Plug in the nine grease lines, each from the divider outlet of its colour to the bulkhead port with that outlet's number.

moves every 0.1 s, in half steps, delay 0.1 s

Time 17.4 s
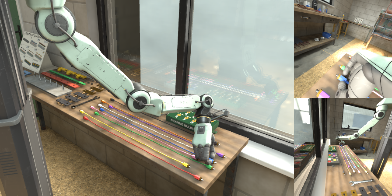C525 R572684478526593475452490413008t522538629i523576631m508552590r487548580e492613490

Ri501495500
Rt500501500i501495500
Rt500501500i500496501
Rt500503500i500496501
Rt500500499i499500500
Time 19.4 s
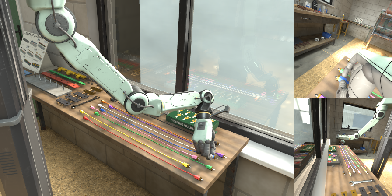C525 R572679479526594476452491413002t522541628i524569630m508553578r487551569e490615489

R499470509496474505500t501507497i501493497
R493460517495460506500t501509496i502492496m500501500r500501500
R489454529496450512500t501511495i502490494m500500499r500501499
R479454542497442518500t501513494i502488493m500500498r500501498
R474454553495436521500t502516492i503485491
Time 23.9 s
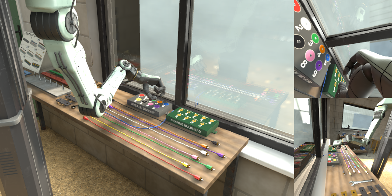C525 R521657578542578454582489556012t522534628i524578631m508552589r486548580e445628504

R509512450544564522500t500501500i500499500
R509514450545564516500
R508520449546564511500t500501500
R506526450547562507500
R506530450549562501500
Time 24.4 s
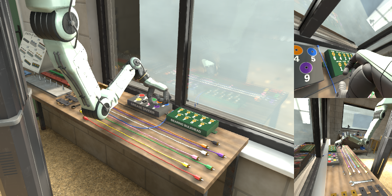C525 R521662567509597477600492501010t522535629i524577631m508552589r486548580e449629500

R504536454546560494500
R503542458544556490500
R503548465539546487500
R502556474533536485500
R502558484524522488500
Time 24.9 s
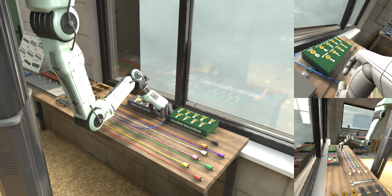C525 R522674556514597519584499446010t522536629i524577631m508552589r486548580e444633486

R500552493513510492500
R500538497506504495500
R500524500
R500512500
hold
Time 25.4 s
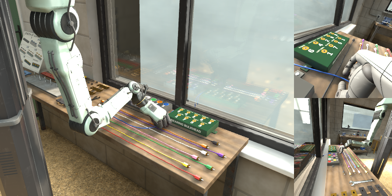C525 R523685555521594527579500439010t522536629i524577631m508552589r486548580e441635481

hold
Rt500501500i500497500
Rt500504500i500495500
Ri500495500
Ri501495500
Rt500502500i501495500
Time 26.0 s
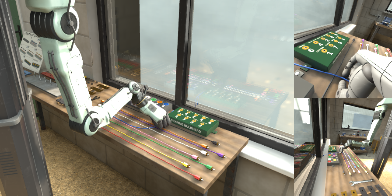C525 R523685555521594527579500439004t522539629i524572631m508552589r486548580e441635481

Ri501495500
Rt500502500i500495500
Rt500503500i500495500
Rt500504500i501495499
Rt500504500i501495499
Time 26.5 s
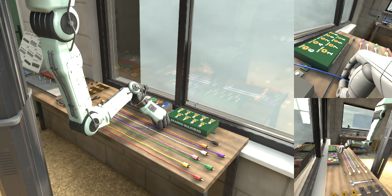C525 R523685555521594527579500439000t522542629i525566631m508552589r486548580e441635481

R500498500t500504500i501495499
R500492500t500504500
R498484499t500505500
R494474498t500503498i500497498
R488466496t500507496i501493495m500500497r500501497
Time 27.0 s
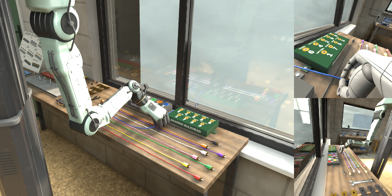C525 R522683555521594527579500439000t523545630i525563632m508552589r486548580e441635480

R479462492503502500500t501510494i502490493m500500496r500500496
R471464486
R462468480502502497500m500500496r500500497
R457472474504504495500m500500496r500500497
R455478470505504496500m500500496r500500497
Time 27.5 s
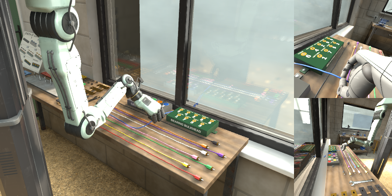C525 R515673551523593529578500438000t523546629i526562630m508552584r486548575e437636476

R456482465504506498500m500500496r500501497
R457484464505508496500m500500496r500501497
R459486461505508496500r500501497
R460490456505510496500m500501497r500501497
R463492456505510496500
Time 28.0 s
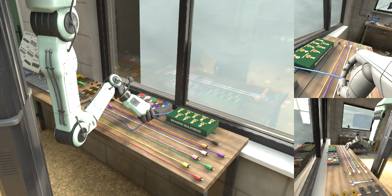C525 R503668541529590532574500433000t523546629i526562630m508552578r486549570e431636464

R468494452504512495500m500501498r500501498
R469496450505514494500m500501499r500502499
R470498449505514494500r500502499
R474500447505516494500
R476502445506516495500
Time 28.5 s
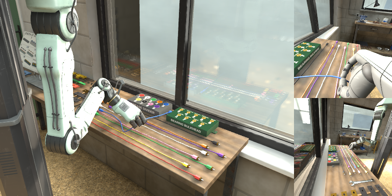C525 R494666528538587532565500424000t522546629i526562631m508554576r486552568e427635450

R479502448506516495500
R481504451504516495500
R485504457502514494500
R489504465501512496500
R491504471502510497500
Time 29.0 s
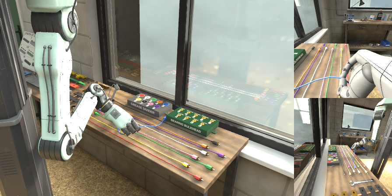C525 R490667515547583530554500416000t522546629i526562631m508554576r486552567e426633438

R494502481501508498500
R497502488
R499500494500502500500
hold
R500500500
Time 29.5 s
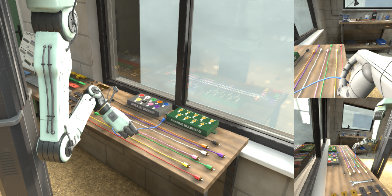C525 R489667510550582528549500413000t522546629i526562631m508554576r486552567e426632435

hold
R500502497500502500500
R498506489502506497500
R497512480502510494500
R496518475503514492500
R498524472504518491500
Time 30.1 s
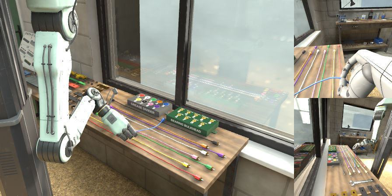C525 R488669507554580526544500410000t522546629i526562631m508554576r486552567e426632434

R498530472503520492500
R497536473503520492500
R497538480502520494500
R498536486501518496500
R499530492500514497500
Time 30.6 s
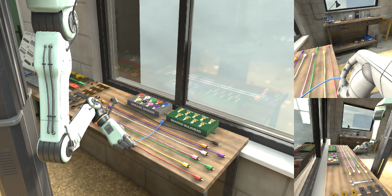C525 R488678500564575518527500404000t522546629i526562631m508554576r486552567e427631434

R499524494500510500500
R500518497500506500500
R501512498500504500500
hold
hold
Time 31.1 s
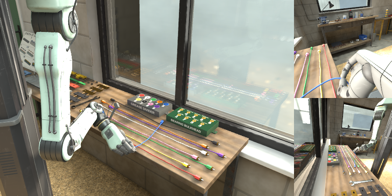C525 R488684499566574513519500402000t522546629i526562631m508554576r486552567e427632437

hold
R500502497
R501504496t501506496i500494496m500499502r500499501
R501502491500494503500t500499499i498504499m500499506r500498505
R501498491499488504500t500491500i497514500m500497510r500496509
R500492493499490504500t500490500i498516500m500499507r500498508
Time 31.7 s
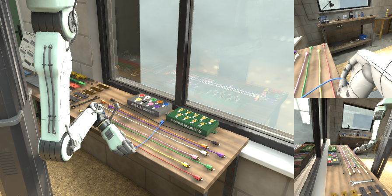C525 R488684498565575514521500402000t522545628i525562630m508553578r486551569e427632435

R502484497499492504500t500490501i498513501m500500504r500499507
R505468504498490506500t500496500i499505500m500500503r500500504
R509456511496486509500m500501505
R518450523495478514500i500499500
R527448537493470517500
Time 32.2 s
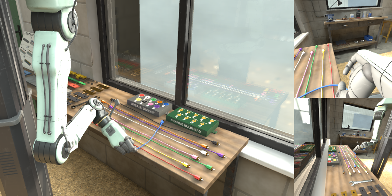C525 R489679498559578519530500405011t522535629i523579631m508552587r486548579e425631431

R539452558491462516500
R550460578491456516500
R555472592489450515500
R557482596489446512500
R557494598490446510500
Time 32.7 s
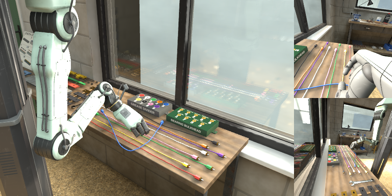C525 R499667516535589529564500423011t522535628i523578631m508553590r486548579e422634443

R559504600493446507500
R558516594492450504500
R554526586493456503500
R545534570496466502500
R536536553499474502500
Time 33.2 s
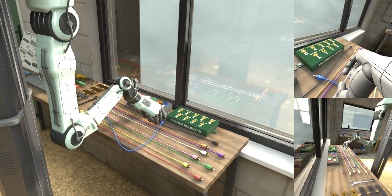C525 R514669542513594532592500462011t522535628i523578631m508553590r486548579e430636462

R526532539500482500500
R517526525501488498500
R508518513
hold
hold
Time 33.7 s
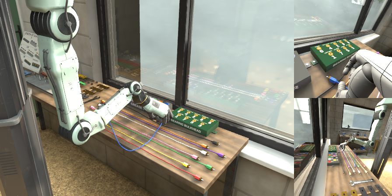C525 R521676551508594533597500477011t522535628i523578631m508553590r486548579e434636468

hold
R503506507504488505500t500499500i500501500
R509514514506474509500
R511522518506468512500
R510526520506470512500
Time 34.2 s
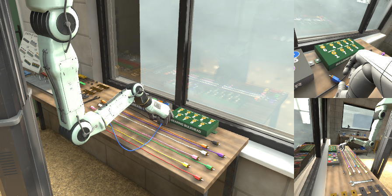C525 R522678553501594535599504486012t522534628i523578631m508553590r486548579e435636468

R505524516505478506500
R503522510503488502500
R500518503502496501500
R500512500
R500508500
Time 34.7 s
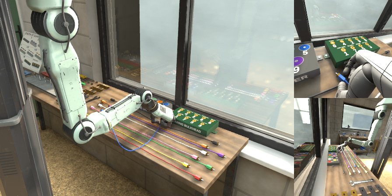C525 R523684557489592538599510504013t522534628i523579631m508553590r486548579e437636470

hold
hold
Rt500501500i500499500
Rt500505500i500495500
hold
Ri500495500
